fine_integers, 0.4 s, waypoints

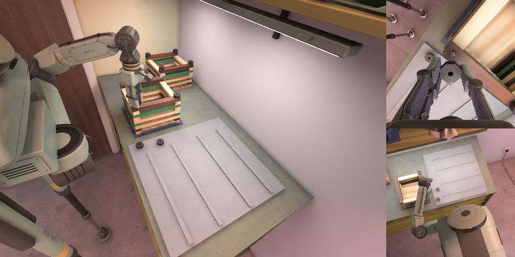R 498 198 213, 0 0 -100, 77 64 0, 32. Base. Camera 357 -448 674, 41 59 -69, 87 -49 10
49801,19796,21270,13336,28411,-43,3208,0,0,0

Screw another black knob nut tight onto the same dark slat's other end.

48771,21636,21087,11648,29256,14,2220,-43,-43,3
